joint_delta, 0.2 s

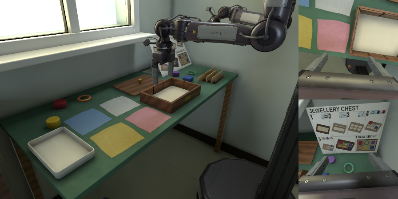R joints 0 -8 37 102 -37 -53 -1, 543 -371 278, 73 0 -68, 0 -100 0, 110. L joints -4 0 2 98 8 -93 -10, 428 248 179, 0 0 -100, 0 -100 0, 110. Torso joints 930. Base. Camera -5 944 482, 53 -72 -45, -81 -59 0

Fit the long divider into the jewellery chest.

R498498500503499499501500
